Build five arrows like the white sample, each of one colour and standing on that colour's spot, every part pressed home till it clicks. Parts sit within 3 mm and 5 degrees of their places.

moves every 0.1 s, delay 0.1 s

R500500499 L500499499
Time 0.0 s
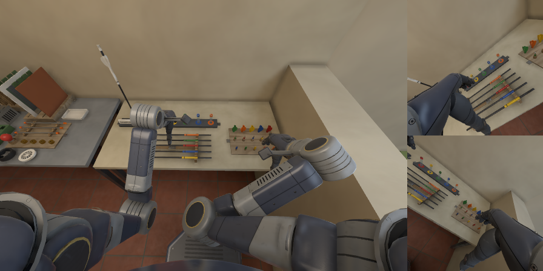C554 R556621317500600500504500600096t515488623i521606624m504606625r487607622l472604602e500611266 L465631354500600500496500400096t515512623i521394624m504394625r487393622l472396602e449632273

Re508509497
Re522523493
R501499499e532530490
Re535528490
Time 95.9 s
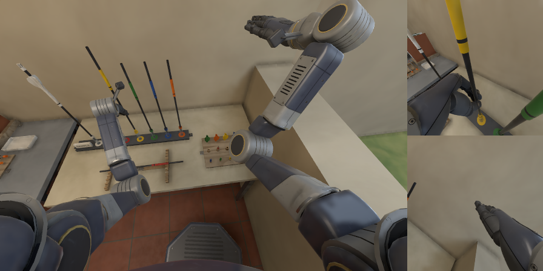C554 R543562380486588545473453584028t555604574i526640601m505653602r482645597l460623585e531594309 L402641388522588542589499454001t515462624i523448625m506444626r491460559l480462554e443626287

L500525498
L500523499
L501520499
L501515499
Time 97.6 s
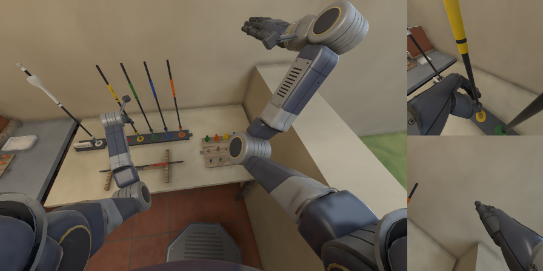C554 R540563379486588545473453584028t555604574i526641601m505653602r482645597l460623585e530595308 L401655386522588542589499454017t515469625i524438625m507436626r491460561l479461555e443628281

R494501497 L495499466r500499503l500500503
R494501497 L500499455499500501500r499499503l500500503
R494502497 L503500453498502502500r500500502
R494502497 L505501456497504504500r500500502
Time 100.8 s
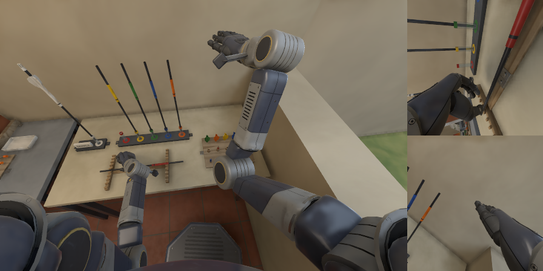C554 R516571375486588545473453584028t555604574i526641600m505653602r482645597l460623585e520605297 L394685339426567490513500401022t515472625i524435625m507434626r490460566l478461559e448635242

R501500499
L500499499
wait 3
L500499499
hold
Ri500500499
hold
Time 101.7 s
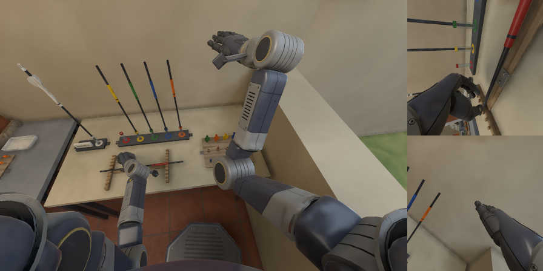C554 R516571375486588545473453584028t555604574i526641600m505653602r482645597l460623585e520605297 L394686339426567491513500401022t515472625i524435625m507434626r490460565l478461559e448635242

hold
Ri501504495 L501507500
L501515500
L501516500
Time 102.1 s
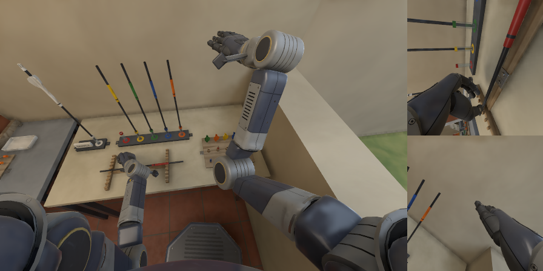C554 R516571375486588545473453584027t555604574i526639603m505653602r482645597l460623585e520605297 L394687339427567491513500401022t515472625i524435625m507434626r490460565l478461559e448635242

L501513500
L501507499
hold
L500499499499500500500
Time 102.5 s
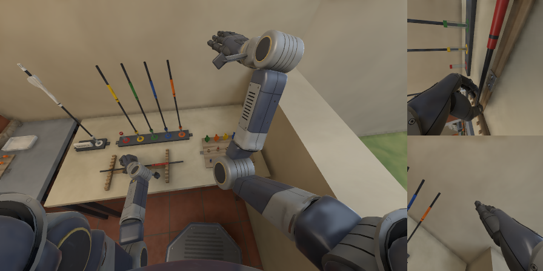C554 R516571375486588545473453584028t555604574i527640601m505653602r482645597l460623585e520605297 L394693339426567491513500401022t515472625i524435625m507434626r490460566l478461559e448636244

hold
hold
Lt500495500i500504500m500506500
Lt500494500i500505500
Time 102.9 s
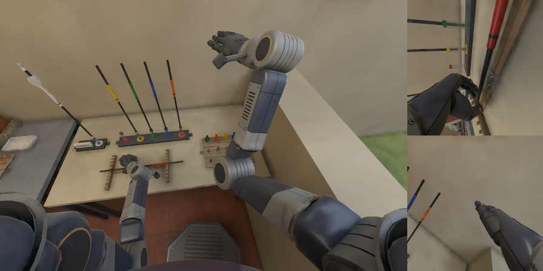C554 R516571375486588545473453584028t555604574i527640601m505653602r482645597l460623585e520605297 L394693339426567490513499401022t515472625i524435625m507434626r490460566l478461559e448636244

Lt500494500i500505500m500507500
Lt500494500i500506500m500507499
Lt500494500i500505500m500507500
Lt500494500i500506500m500506500
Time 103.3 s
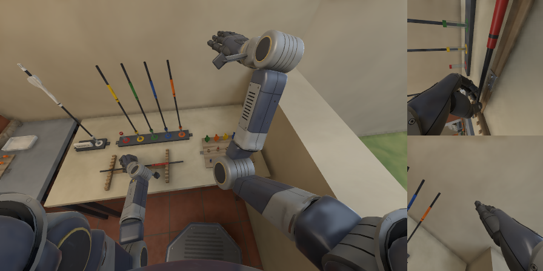C554 R516571375486588545473453584028t555604574i527640601m505653602r482645597l460623585e520605297 L394693339427567490513499401009t515465625i524440626m507442626r490460565l478461559e448636244

Lt500499500i500506500m500501500
Li500506500
Lt500491498i499502499m499505498
Lt501486496i499503498m499507497r500500498l501499498
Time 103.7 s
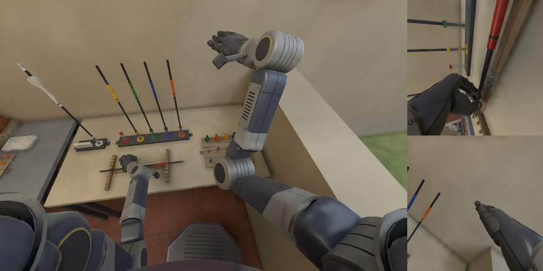C554 R516571375486588545473453584028t555604574i527640601m505653602r482645597l460623585e520605297 L394693339426567490513499401004t515464626i524446626m507444626r490460566l478461559e448636244

Lt501485495r500500497
Lt501487496i499503498m500507497l501499497
Li499504498r500500497
Lr500500497l500500498
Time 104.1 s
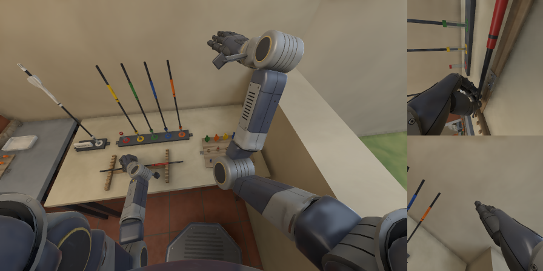C554 R516571375486588545473453584028t555604574i527641601m505653602r482645597l460623585e520605297 L394693339426567490513499401001t515462625i524446625m506445626r490460563l479460557e448636244

hold
Lr500500498l501502499
Lm499504498
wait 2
Lt501489496m500505498
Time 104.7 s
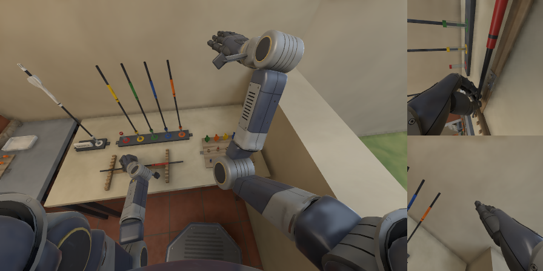C554 R516571375486588545473453584028t555604574i527641601m505653602r482645597l460623585e520605297 L394693339426567490513499401001t515462625i524446625m506444626r491460560l480462555e448636244

hold
hold
hold
hold
hold
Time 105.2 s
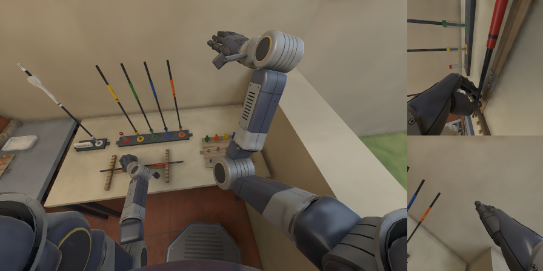C554 R516571375486588545473453584028t555604574i527641601m505653602r482645597l460623585e520605297 L394693339426567490513499401001t515462625i524446625m507444626r491460560l480462555e448636244

L501489499
L501478499501500499500
L503470500501500498500
L506468500501500496500
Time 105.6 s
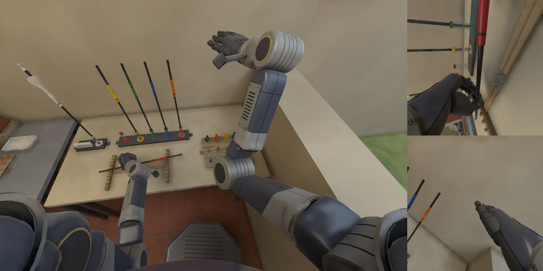C554 R516571375486588545473453584028t555604574i527641601m505653602r482645597l460623585e520605297 L395685339428568490513500401001t515461625i524445625m507444626r491460560l480462555e448635242

L512473502502500492500
L516479503503499488500
L520482505504499484500
L523482506504499482500
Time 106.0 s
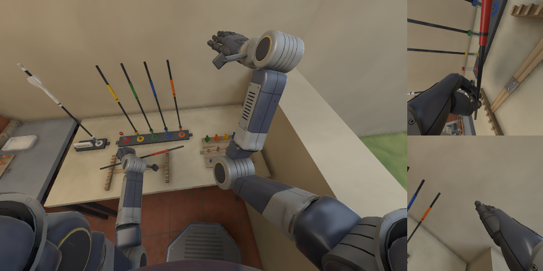C554 R516571375486588545473453584028t555604574i527641601m505653602r482645597l460623585e520605297 L401676340438578493514502401001t516461625i524445625m507444626r491460560l480462555e448635241

L524482505504499482500
L524482504505499482500
L523482504505499482500
L523483505504499482500
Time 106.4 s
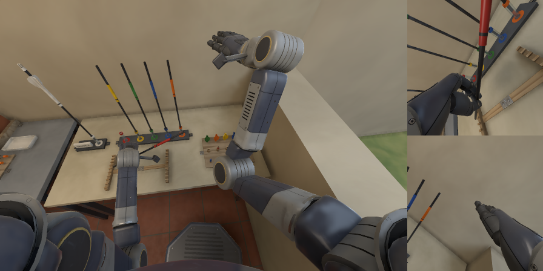C554 R516571375486588545473453584028t555604574i527641600m505653602r482645597l460623585e520605297 L412669343461592498516504401001t516461625i524445625m507444626r491460560l480462555e448635243

L524483505504499482500
L524483505504498482500
L523483505505498481500
L523483505505499481500
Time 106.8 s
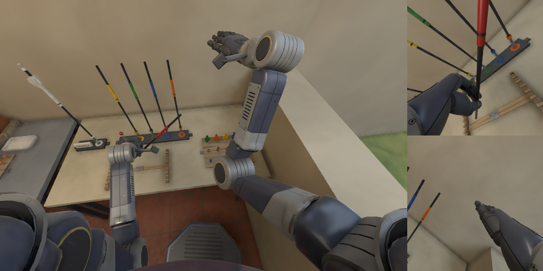C554 R516571375486588545473453584028t555604574i527641600m505653602r482645597l460623585e520605297 L425662346492600505520506402001t516461625i524445625m507444626r491460560l480462555e448636246

L523484504504499482500
L523484504504499482500
L523484505505499482500
L524484505505499482500
